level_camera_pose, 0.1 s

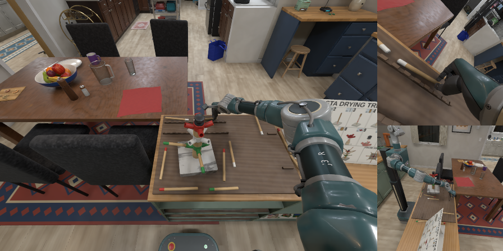R 151 634 594, -1 100 0, -10 0 100, 0, tips 14 37 125, 16 57 126, 6 44 74, -10 40 66, -21 39 59. Base. Head 0 50. Camera 665, 0 77 64, 100 0 0
R538658399499600500490500600000t500500500i500500500m500500500r500500500l500500500 B500500500 E500500

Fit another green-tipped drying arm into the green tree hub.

R538659398499600500490500600000 E499500
